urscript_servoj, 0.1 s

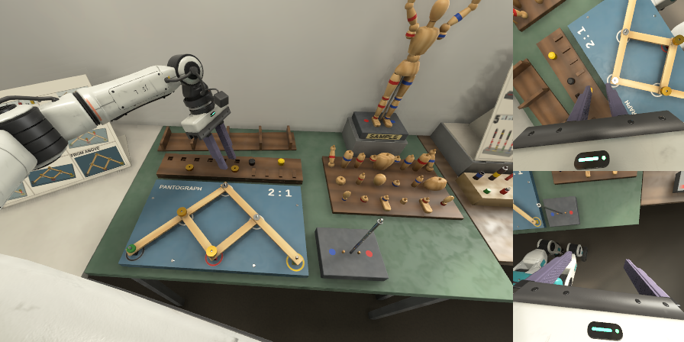R joints 101 85 -70 132 -67 112 -128, 280 -342 300, 0 0 -100, 0 -100 0, 128. L joints 71 41 -71 73 -88 86 -73, 536 225 103, -7 -30 -95, -98 21 1, 35. Torso joints 339. Base. Head 16 50. Camera 144 21 564, 62 18 -76, 28 -96 0
servoj([1.7616, 1.4753, -1.2170, 2.3038, -1.1744, 1.9526, -2.2326]) # right
rq_move(0) # right
servoj([1.2340, 0.7236, -1.2459, 1.2795, -1.5374, 1.5050, -1.2746]) # left
rq_move(184) # left
set_torso([0.339])
set_base([0.000, 0.000, 0.0000])
set_head([0.2809, 0.8684])

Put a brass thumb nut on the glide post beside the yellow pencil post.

servoj([1.7619, 1.4758, -1.2167, 2.3038, -1.1731, 1.9527, -2.2325]) # right
servoj([1.1976, 0.6485, -1.2335, 1.1198, -1.5289, 1.4316, -1.3080]) # left
